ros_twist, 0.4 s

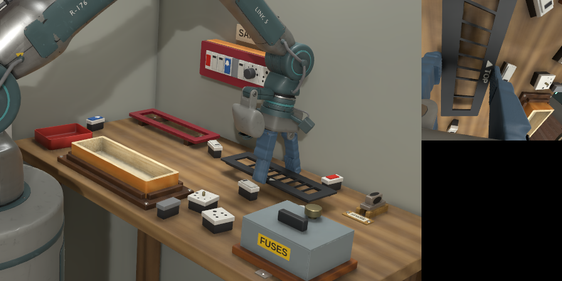R 600 95 38, -18 -7 -98, -93 -33 19, 84. Camera -10 -1122 581, 35 88 -33, 93 -35 7

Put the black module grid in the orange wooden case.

twist: {linear: {x: -0.102, y: 0.070, z: 0.064}, angular: {x: -0.01, y: -0.01, z: -1.39}}
gripper: {position: 0.074}
